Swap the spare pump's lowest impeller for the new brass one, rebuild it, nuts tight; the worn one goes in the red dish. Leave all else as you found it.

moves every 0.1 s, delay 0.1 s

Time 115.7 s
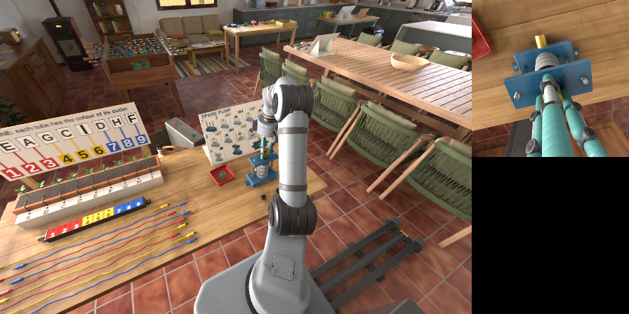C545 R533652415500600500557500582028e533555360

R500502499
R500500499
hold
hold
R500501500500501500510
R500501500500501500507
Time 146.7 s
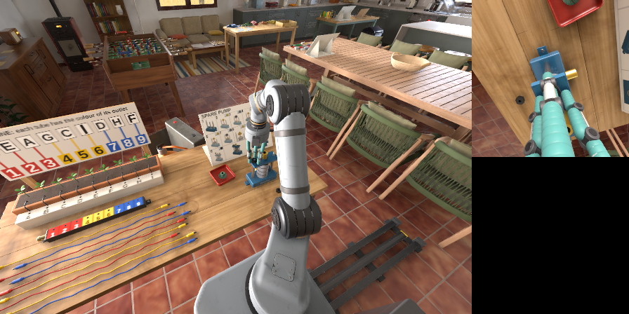C544 R520654409500600500422500562033e529554357

R500500500500544500500
R500500500500555500500
R500500500500556500500
R501500501500557500500
R501500501500557500500
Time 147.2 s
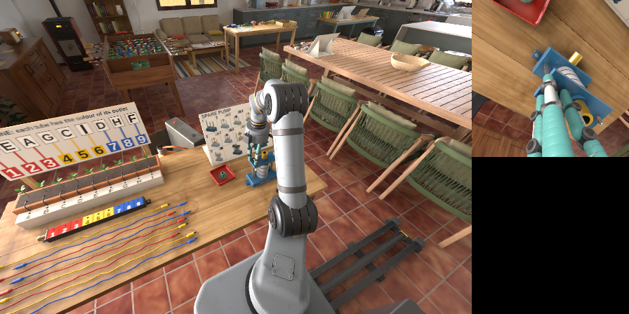C544 R520654409500600500484500599026e528553357

R501500500500557500500
R501500500500557500500
R501500500500557500500
R501500500500557500500e499500501
R501500500500556500500
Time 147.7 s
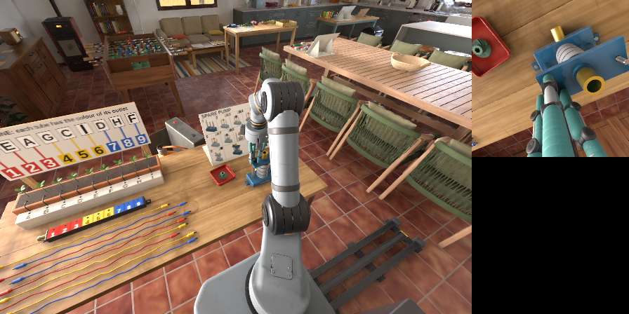C544 R520654409500600501580500560025e525552357

R501500500500556500500
R501500500500557500500
R500500500500557500500
R500500500500557500500
R500500500500557500500
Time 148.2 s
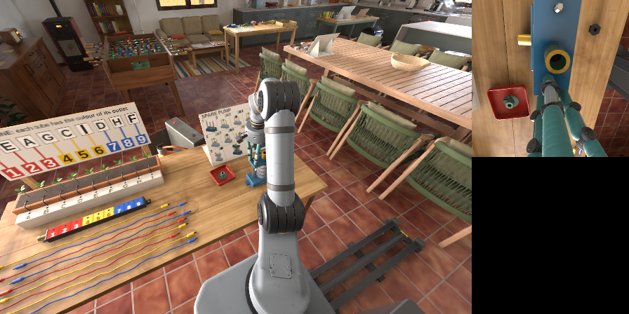C544 R520655409501600500591500459025e523552358

R500500500500556500500
R500500500500556500500
R500500500500557500500
R500500500500555500500
R500500500500544500500
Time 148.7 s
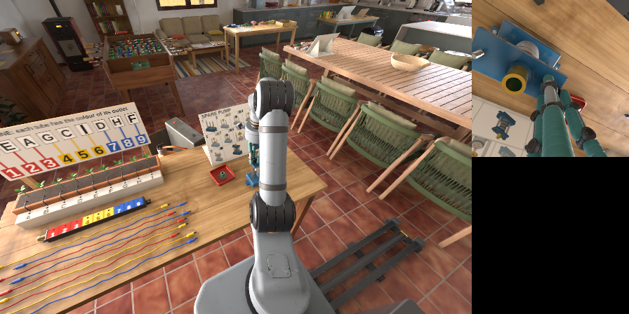C544 R520655409500600500507500400025e520552358

R500500501500532500500
R500500501500527500500
R500500501500525500500
R500500501500516500500
hold
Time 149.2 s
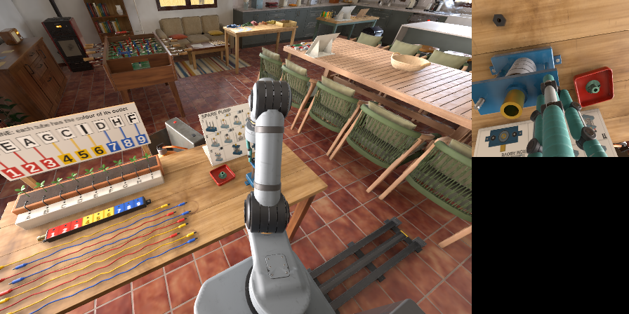C544 R520655409500600500446500416025e518552358

hold
R500500501500520500500
R500500501501538500500
R500500501501538500500
R500500501500530500500
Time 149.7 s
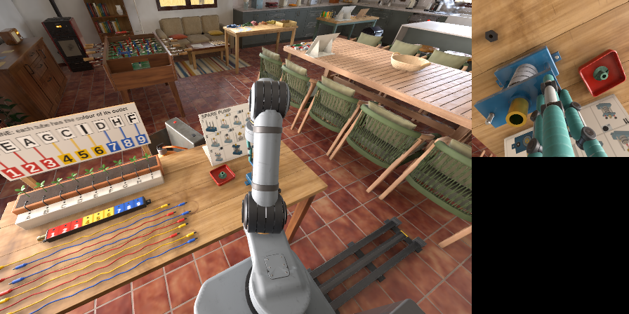C544 R520655409500600500422500437025e517552358

R500500501500518500500
hold
hold
R500500501500502500510
R500500501500502500507
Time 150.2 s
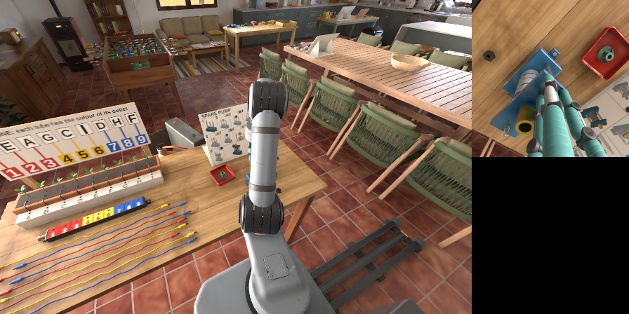C544 R520655409500600500408500460025e517552358

R500500501
hold
R500499500500500500505
R500491500
R501481500500499500500
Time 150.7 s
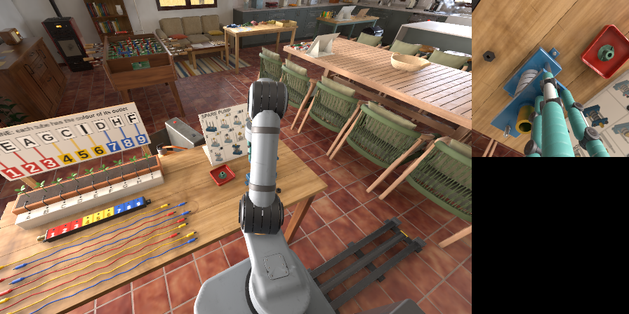C544 R520654409500600500408500461033e516552358

R502468498500495500500
R506459497500489500500
R513460494500476500500
R520469490500465500500e519491485
R527484486499458500500
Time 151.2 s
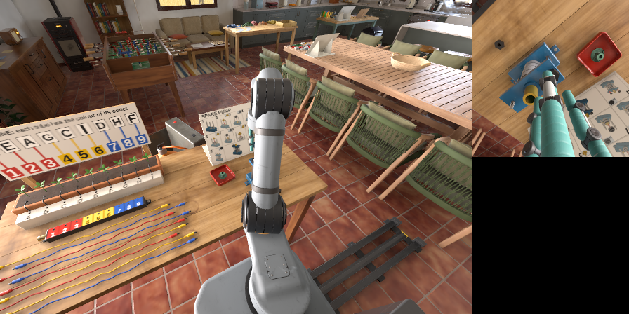C544 R523637408500600501417501444038e519548351

R532499483499456500500
R534515483499455501500
R535528483499455500500
R532539484500456500500
R526545486500456500500
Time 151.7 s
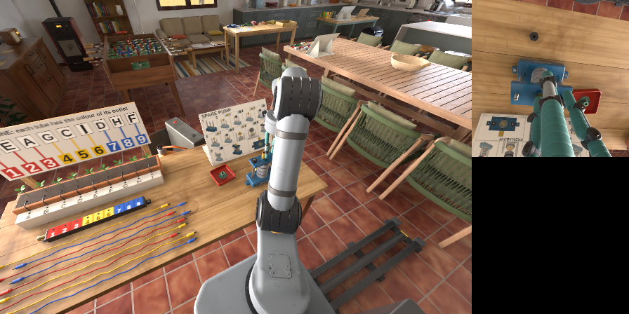C544 R540639399500600500485500401038e531545345

R521548489500455500500
R516550492500455500500
R512552494500456500500
R509551495500456500500
R506547497501457500500
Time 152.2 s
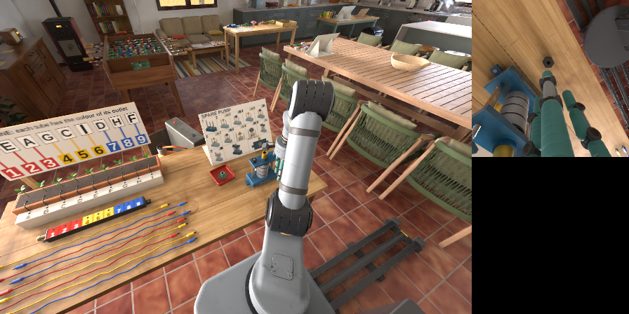C544 R551666393500600499564499423038e541551354

R503540499501459500500
R501529499501468500500
R501518500501479500500
R500508500501490500500
R500502500500497500500
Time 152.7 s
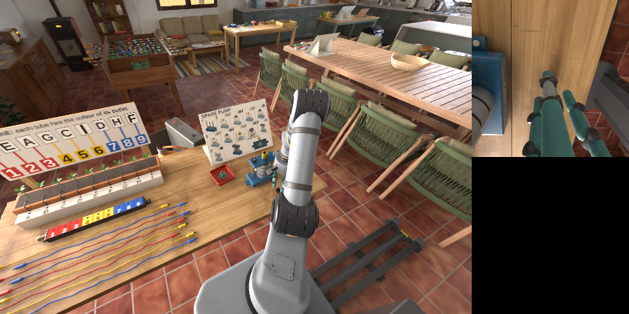C545 R553686392500600500598500478038e546560364

hold
hold
R500508500
R501515500
R501515500
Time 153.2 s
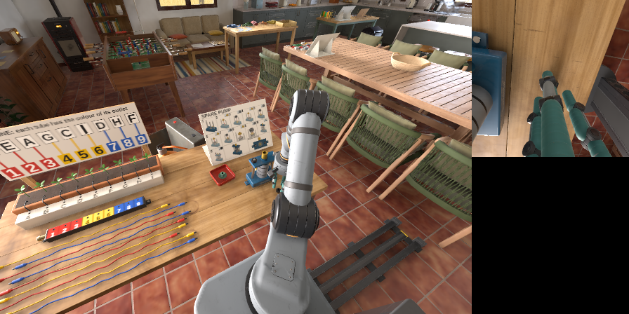C544 R553687392500600500598500481038e546562366

R500511500500500500478
R500507500
R500504500
hold
hold
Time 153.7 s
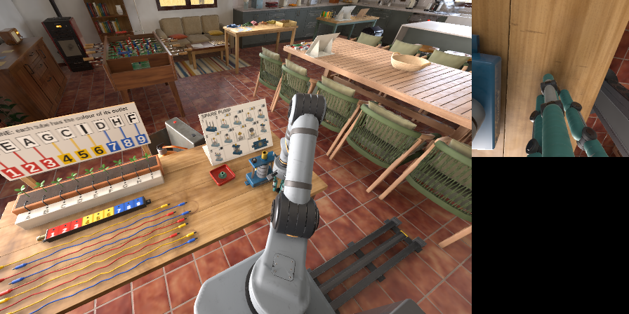C544 R553693392500600499598500481027e547565369

R500493500
R500483500500497500500
R500472500500486500500
R499463502500474501500
R498458504500462501500
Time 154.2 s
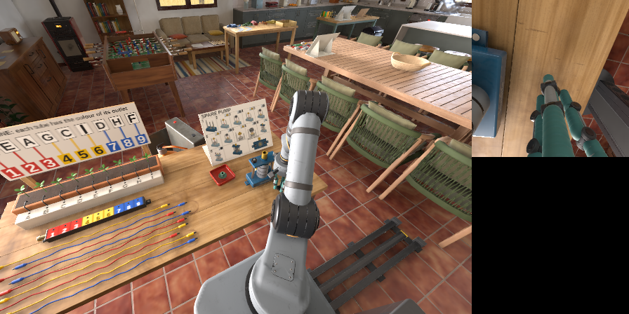C545 R553686392501600500599499489026e546561365

R498456507499453500500
R497456511499449500500
R496457514499449500500
R495459518500448500500
R495462522500448500500
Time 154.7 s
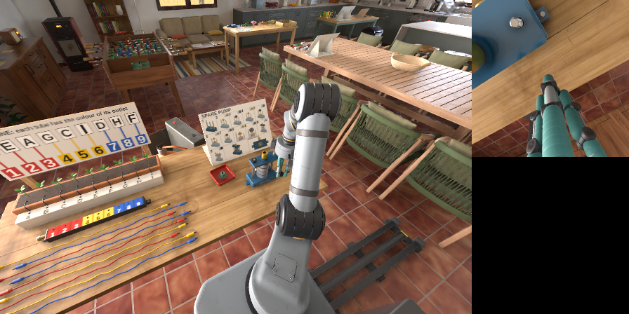C544 R552662397500600500574500568025e545551352

R493465527500449500500
R492469531499448500500
R491478534500448500500
R490488535500449500500
R492500528501452500500
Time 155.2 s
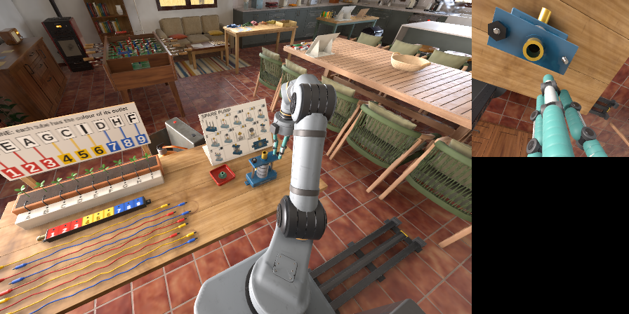C544 R548645412500600500486500599025e543553356

R495509520501459500500
R498512511501474500500
R499511504501488500500
R500507501
R500502500
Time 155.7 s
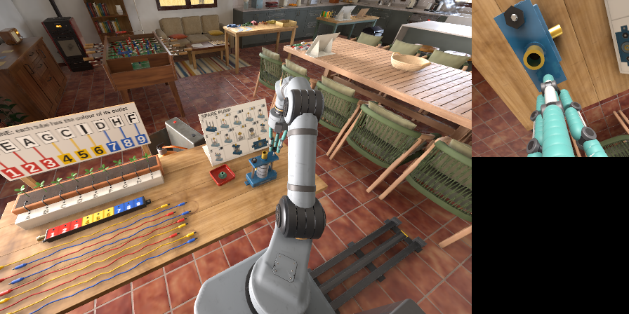C545 R546648421500600500431500573026e542560364

hold
hold
R500501500
R500502500
R500504500
R500505500
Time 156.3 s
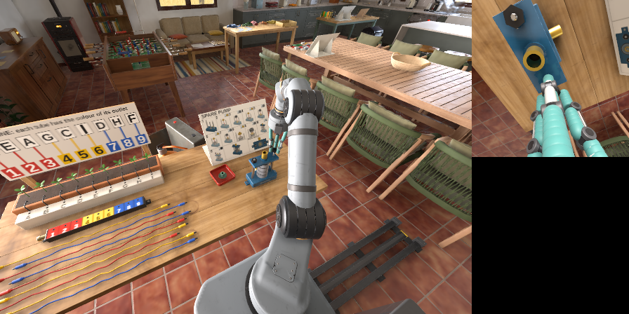C544 R546649421500600500431500573025e542560364

R500505500
R500505500
R500506500
R500506500
R500506500
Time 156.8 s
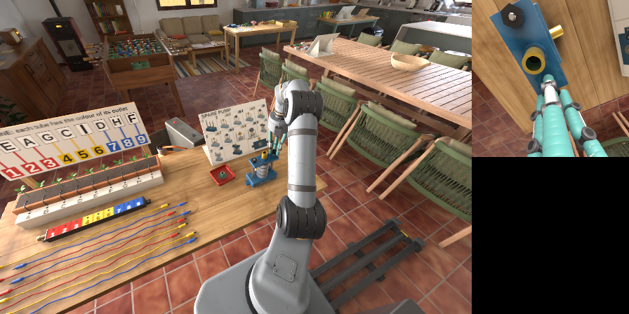C544 R546652421500600500431500573025e542561364

R500505500
R500504500
R500500500
hold
hold
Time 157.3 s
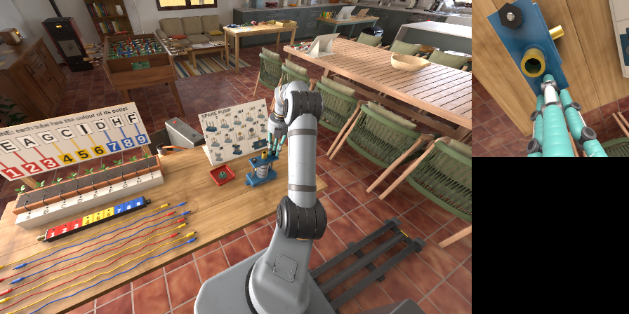C544 R546653421500600500431500573025e542561365

hold
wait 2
R500500500500525500506
R500500500499550500500
R500500500499558500500
R500500500500558500500
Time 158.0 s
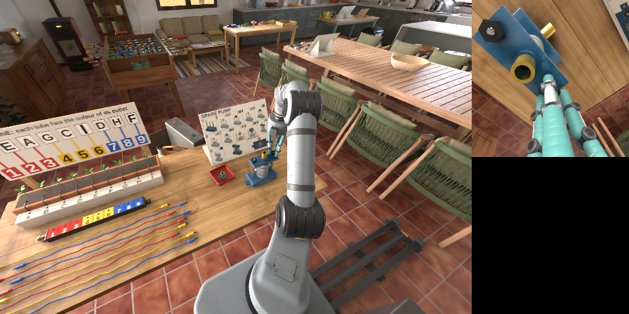C544 R546653421500600500462500593026e542561365

R500500500500559500500
R500500500500559500500
R500500500500559500500
R500500500500559500500
R500500500500559500500
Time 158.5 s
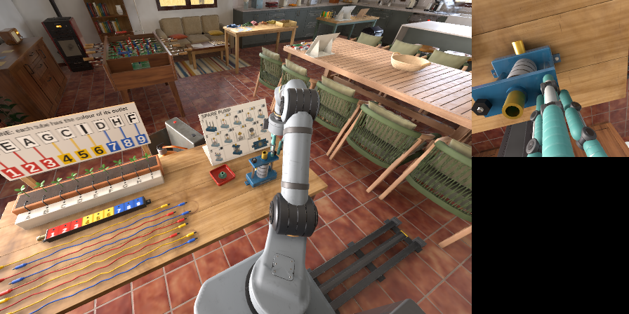C544 R546653421500600500566500575026e540560366

R500500500500559500500
R500500500500559500500
R500500501500560500500
R500500501500560500500
R500500501500559500500
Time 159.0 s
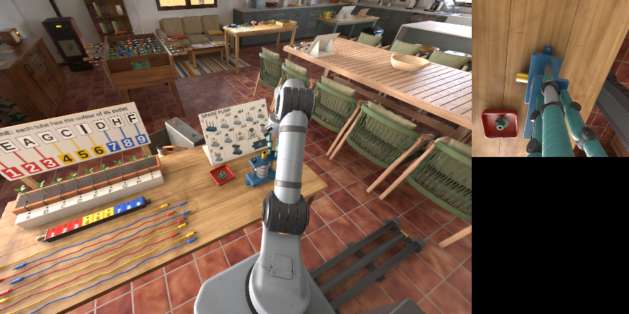C544 R546654421500600500596500473026e537560366

R500500501500559500500
R500500501500559500500
R500500501500559500500
R500500501500559500500
R500500501500559500500
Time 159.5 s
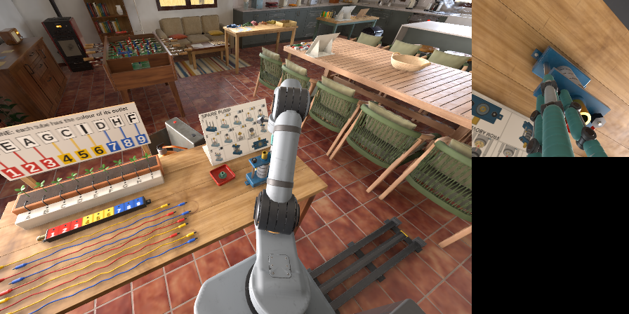C544 R546654421500600500517500401026e534560367

R500500501500559500500e498501500
R501500501500559500500
R501500501500559500500
R501500501500559500500
R501500501500556500510
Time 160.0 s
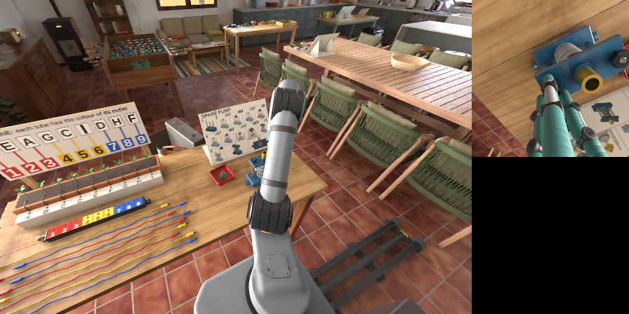C544 R546654421500600500419500441026e532561367

R501500501500535500507
R501500500500512500500
hold
hold
R499500500500500500500
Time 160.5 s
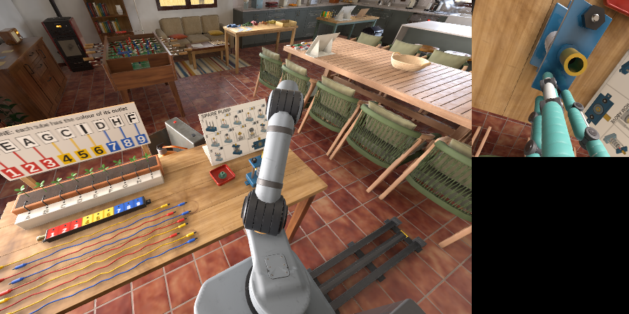C544 R546654421500600500400500491033e530561367

hold
hold
hold
R500500500500475500500
R500500500500450500500
R501500500500442500500
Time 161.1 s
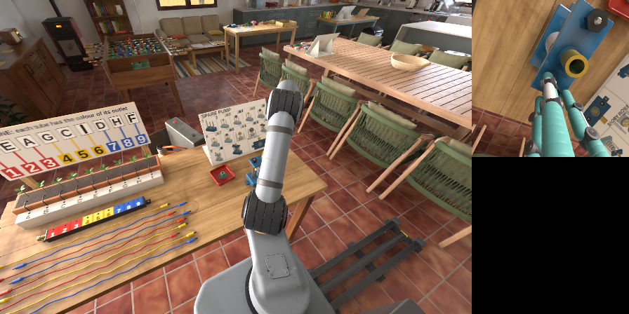C544 R546654421500600500403500477033e531561367

R501500500500442500500
R500500500500441500500
R499500500500441500500
R500500500500441500500
R500500500500441500500
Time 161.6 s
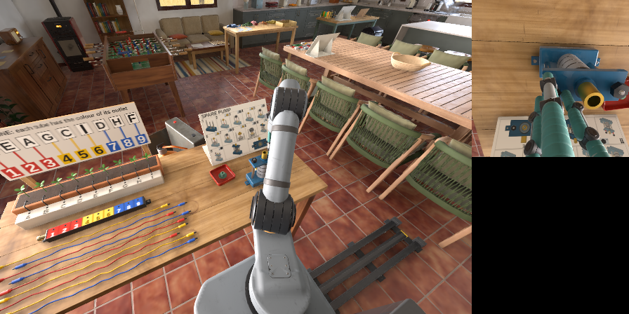C544 R546654421500600500477500403033e533560367

R500500500500441501500
R500500500500441501500
R500500500500441500500
R500500500500441500500
R500500500500441500500
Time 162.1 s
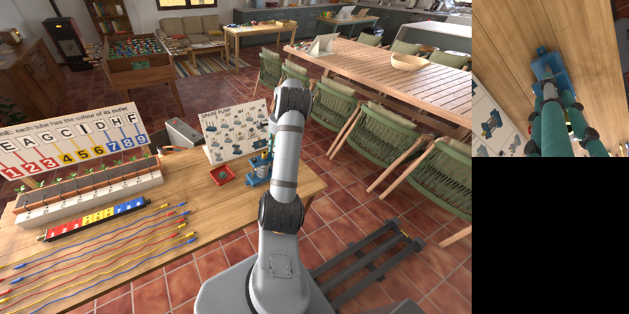C544 R546654421500600500578500437033e536560366

R500500500500441501500
R500500500500442501500
R500500500500442500500
R500500500500441500500
R500500500500441500500
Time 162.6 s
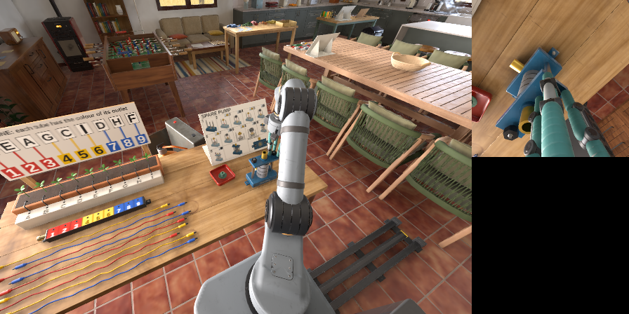C544 R546654421500600500591500542033e538560366

R500500500500442500500
R500500500500442500500
R500500499500441500500
R500500499500441500500
R500500500500441500500
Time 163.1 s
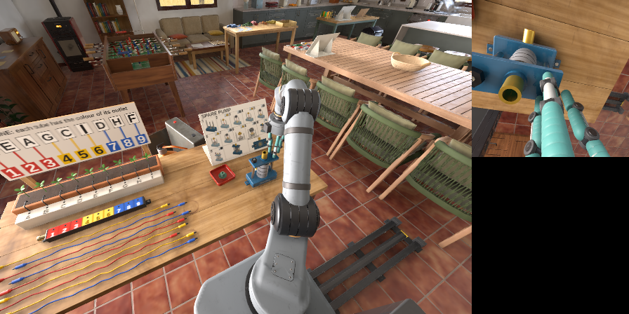C544 R546654421500600500502500600033e541560365

R500500500500445500489
R500500500500464500500
R500500500500489500500
R500500500500521500500
R500500500500547500500
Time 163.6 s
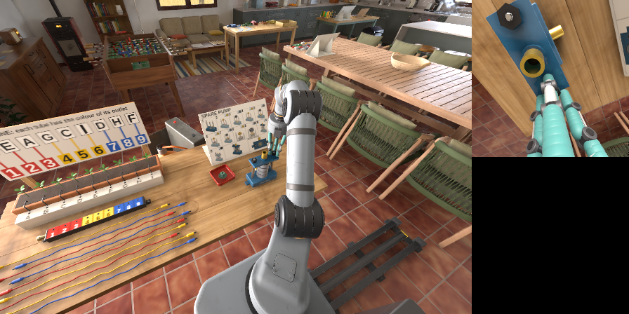C544 R546654421500600500433500574027e542561365

R500500500500558500500e500500501
R500500500500560500500
R500500500500560500500
R500500500500559500500
R500500500500559500500
